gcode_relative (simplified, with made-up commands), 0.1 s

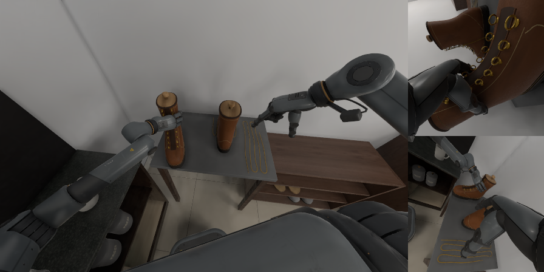R 365 -323 306, 1 0 -100, 68 73 1, 71, tips 17 -13 122, 29 105 123, 6 44 75, -13 40 67. L 668 6 154, 90 -14 -42, 16 99 -1, 77, tips 15 -1 124, 28 -94 125, 6 -95 125, -17 -96 121. Base. Camera 126 -22 631, 62 -17 -76, -27 -96 0

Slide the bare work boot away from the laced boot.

T1 G91 G1 X0.0 Y0.0 Z0.0 A0.0 B0.0 C0.0 S70.6
T2 G91 G1 X0.0 Y0.0 Z0.0 A0.0 B0.0 C0.0 S62.5
